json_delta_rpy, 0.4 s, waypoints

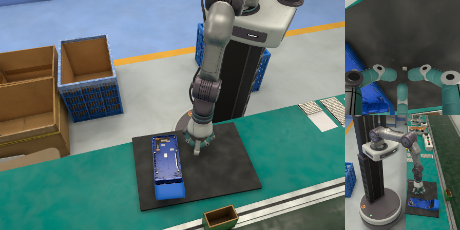R 476 68 778, 15 2 -99, 16 99 5, 18, tips 0 -16 111, 13 8 112, -13 8 111. Camera 930 231 1486, -57 -32 -76, -49 87 0

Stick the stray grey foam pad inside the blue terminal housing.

{"arm": {"position": {"x": -2.1, "y": 2.8, "z": 0.2}, "rotation": {"roll": 0.3, "pitch": -0.1, "yaw": -0.5}, "index": {"index_x": 0.4, "index_y": -0.4, "index_z": -0.1}, "middle": {"middle_x": 0.0, "middle_y": 0.4, "middle_z": -0.1}}}
